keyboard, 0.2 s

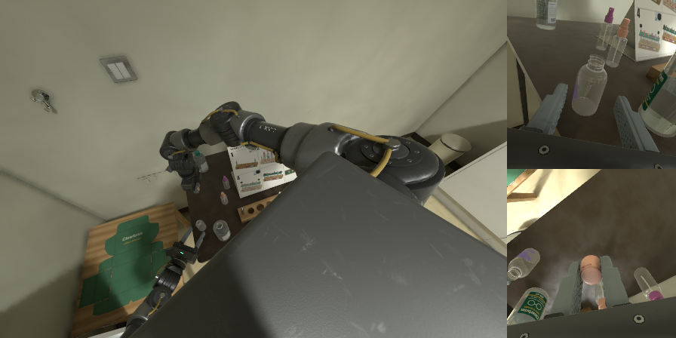R -273 715 398, 0 100 0, 1 0 100, 22. L -266 815 218, 30 22 93, 95 0 -30, 56. Base. Head -44 54. Camera 863, 0 81 58, 100 0 0

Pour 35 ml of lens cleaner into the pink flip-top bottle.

R> a2 r2 w18 e8 x9 L> d17 r8 s19 z27
